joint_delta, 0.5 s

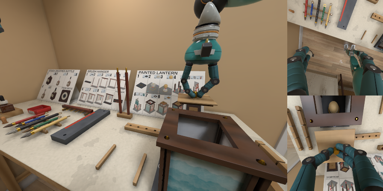R joints 105 53 -86 90 102 -83 -15, 509 -136 210, 0 -1 -100, 29 96 -1, 4, tips 0 -11 145, 12 9 146, -12 9 147. L joints 97 93 -60 94 -72 110 -62, 416 419 377, -1 0 -100, 1 -100 0, 126, tips 0 75 145, 12 -74 147, -12 -74 147. Torso joints 473. Base. Camera 201 7 290, 95 7 -29, 8 -100 0

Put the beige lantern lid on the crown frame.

R544549525719533496687496t500510496i500492497m500491497 L496498497499499497499500 T501 B500500500
